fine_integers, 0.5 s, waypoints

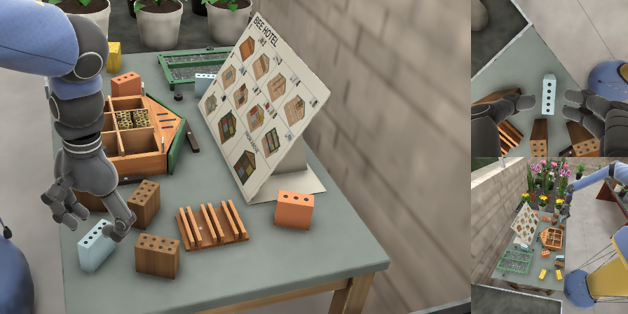R 398 -722 82, 0 1 -100, -62 79 1, 43, tips 0 -34 158, 15 32 160, -15 32 160. Base. Camera 281 -1409 754, 40 69 -60, 89 -45 7
39812,-72190,8170,10270,-29677,-143,4301,0,-3358,15844,1517,3181,16012,-1517,3206,16018,0,0,0

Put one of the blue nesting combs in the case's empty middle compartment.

39968,-72361,5390,10238,-29582,17,2637,0,-2476,15850,1517,2127,16006,-1517,2144,16012,0,0,0
